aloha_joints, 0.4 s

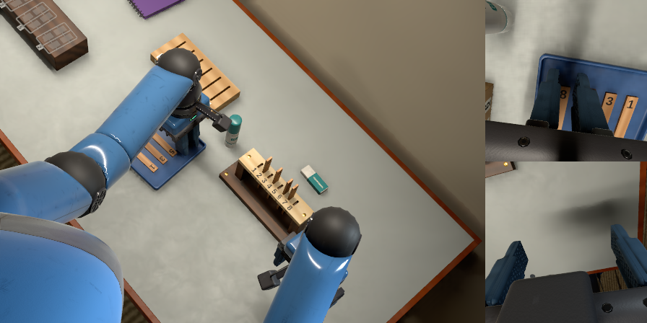R joints -27 24 86 0 -110 27, 519 6 939, 0 0 -100, 0 -100 0, 94. L joints 22 30 50 9 -83 74, 569 375 803, 2 -16 -99, -99 -13 0, 18. Torso joints 744. Camera 89 -141 2132, 36 28 -89, 77 -62 12
[0.386, 0.530, 0.870, 0.162, -1.445, 1.296, 0.19, -0.469, 0.415, 1.497, 0.000, -1.912, 0.469, 1.00, 0.744]

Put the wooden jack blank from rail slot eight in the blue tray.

[0.385, 0.516, 0.922, 0.161, -1.482, 1.303, 0.19, -0.469, 0.414, 1.498, 0.000, -1.912, 0.469, 1.00, 0.744]
